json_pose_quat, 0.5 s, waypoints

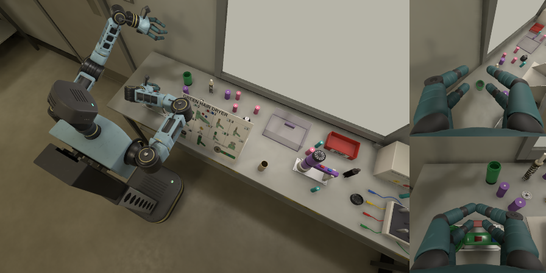R 497 78 969, 73 0 -68, 0 -100 0, 0, tips 19 -9 126, 19 4 123, -19 14 130, -19 -14 131. L 681 84 1230, 56 -57 -60, -71 -71 0, 30, tips 19 23 131, 19 -23 131, -19 -23 131, -19 23 131. Base. Camera -41 -573 1997, 35 21 -91, 47 -88 -2
{"right": {"position": [0.497, 0.078, 0.969], "rotation": [0.000, -0.917, 0.002, -0.400], "gripper": 0.000, "thumb": [0.019, -0.009, 0.126], "index": [0.019, 0.004, 0.123], "middle": [-0.019, 0.014, 0.130], "ring": [-0.019, -0.014, 0.131]}, "left": {"position": [0.681, 0.084, 1.230], "rotation": [0.171, 0.827, -0.343, 0.412], "gripper": 0.030, "thumb": [0.019, 0.023, 0.131], "index": [0.019, -0.023, 0.131], "middle": [-0.019, -0.023, 0.131], "ring": [-0.019, 0.023, 0.131]}, "base": [0.000, 0.000, 0.000]}

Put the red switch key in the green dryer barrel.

{"right": {"position": [0.467, 0.078, 0.951], "rotation": [0.002, -0.913, -0.003, -0.409], "thumb": [0.019, 0.010, 0.114], "index": [0.019, -0.020, 0.103], "middle": [-0.019, -0.025, 0.101], "ring": [-0.019, 0.026, 0.101]}, "left": {"position": [0.681, 0.085, 1.230], "rotation": [0.171, 0.827, -0.343, 0.411], "index": [0.019, -0.024, 0.131], "middle": [-0.019, -0.024, 0.131], "ring": [-0.019, 0.024, 0.131]}}
